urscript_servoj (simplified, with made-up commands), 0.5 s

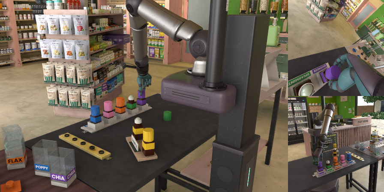R joints -4 64 -31 93 -12 3 63, 575 -234 113, -2 0 -100, 55 -83 -1, 50, tips 15 14 124, 24 79 125, 6 79 125, -10 41 63, -21 38 57. Torso joints 831. Base. Camera -442 946 582, 62 -73 -30, -76 -65 0
servoj([-0.0688, 1.1178, -0.5395, 1.6223, -0.2017, 0.0466, 1.0989])
rq_move(123)
set_thumb([0.015, 0.014, 0.124])
set_index([0.024, 0.079, 0.125])
set_middle([0.006, 0.079, 0.125])
set_ring([-0.010, 0.041, 0.063])
set_little([-0.021, 0.038, 0.057])
set_torso([0.831])
set_base([0.000, 0.000, 0.0000])

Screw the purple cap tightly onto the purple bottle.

servoj([0.5358, 1.0208, -0.0033, 1.6179, -1.2677, -0.2959, 0.8679])
rq_move(122)
set_middle([0.006, 0.080, 0.125])
set_ring([-0.010, 0.040, 0.065])
set_little([-0.021, 0.038, 0.059])
set_base([0.000, 0.000, 0.0002])
